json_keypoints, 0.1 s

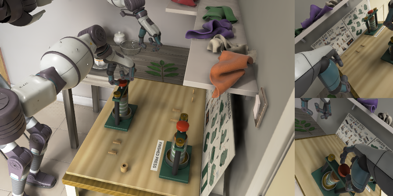R 625 30 208, -1 1 -100, 89 45 0, 12, tips 5 35 134, 43 80 135, 8 56 87. L 671 345 231, 1 -1 -100, -95 32 -1, 21, tips 25 -29 133, 25 -87 135, 9 -55 92. Base. Camera 936 -907 841, -16 80 -58, 97 24 6
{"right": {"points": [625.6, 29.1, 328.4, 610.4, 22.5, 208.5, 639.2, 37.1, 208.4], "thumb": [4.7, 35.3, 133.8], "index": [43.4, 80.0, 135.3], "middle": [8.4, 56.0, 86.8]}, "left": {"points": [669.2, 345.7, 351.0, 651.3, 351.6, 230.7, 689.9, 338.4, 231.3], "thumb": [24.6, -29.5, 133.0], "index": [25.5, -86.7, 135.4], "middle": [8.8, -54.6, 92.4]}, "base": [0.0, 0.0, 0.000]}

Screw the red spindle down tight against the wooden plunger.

{"right": {"points": [625.8, 29.5, 327.9, 616.0, 25.6, 208.0, 633.8, 34.7, 207.9], "thumb": [14.3, 39.2, 132.3], "index": [36.4, 76.0, 132.8], "middle": [8.4, 56.0, 86.5]}, "left": {"points": [669.3, 345.9, 350.8, 651.5, 351.9, 230.5, 690.0, 338.6, 231.0], "thumb": [24.7, -29.2, 132.9], "index": [26.2, -87.2, 135.4], "middle": [8.8, -54.6, 92.5]}, "base": [0.0, 0.1, 0.000]}
